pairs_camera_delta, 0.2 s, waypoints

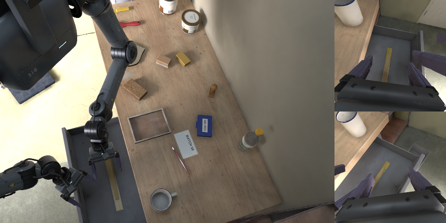R -328 329 1146, 47 62 63, -52 77 -38, 94. L -252 252 1203, 14 87 46, -95 25 -18, 94. Base. Camera 2100, 7 -40 -91

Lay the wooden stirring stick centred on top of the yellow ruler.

done
